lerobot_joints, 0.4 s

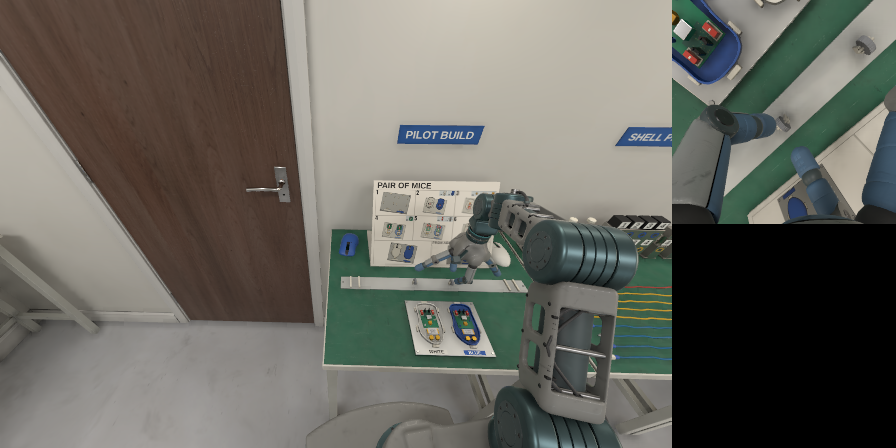R joints 90 -69 35 85 -6 61 -5, 482 -304 61, 1 5 -100, 98 -19 1, 28, tips 0 -24 158, 124 0 138, 0 23 158, -124 0 138. Torso joints 524. Base. Camera 24 150 706, 76 -11 -64, -15 -99 0
{"j1.pos": 90.2, "j2.pos": -69.5, "j3.pos": 34.6, "j4.pos": 84.8, "j5.pos": -5.8, "j6.pos": 60.8, "j7.pos": -4.8, "grip.pos": 18, "thumb_x.pos": 0.0, "thumb_y.pos": -23.8, "thumb_z.pos": 157.7, "index_x.pos": 124.1, "index_y.pos": 0.0, "index_z.pos": 137.9, "middle_x.pos": 0.0, "middle_y.pos": 23.5, "middle_z.pos": 157.6, "ring_x.pos": -123.8, "ring_y.pos": 0.0, "ring_z.pos": 137.8, "t1.pos": 523.8, "forward.pos": 0.0, "left.pos": 0.0, "turn_left.pos": 0.0}

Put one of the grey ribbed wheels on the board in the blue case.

{"j1.pos": 92.2, "j2.pos": -72.4, "j3.pos": 38.0, "j4.pos": 84.8, "j5.pos": -4.3, "j6.pos": 57.2, "j7.pos": -6.1, "grip.pos": 18, "thumb_x.pos": 0.0, "thumb_y.pos": -24.3, "thumb_z.pos": 157.7, "index_x.pos": 124.2, "index_y.pos": 0.0, "index_z.pos": 137.8, "middle_x.pos": 0.0, "middle_y.pos": 23.0, "middle_z.pos": 158.0, "ring_x.pos": -123.4, "ring_y.pos": 0.0, "ring_z.pos": 138.6, "t1.pos": 523.7, "forward.pos": 0.1, "left.pos": 0.0, "turn_left.pos": 0.0}
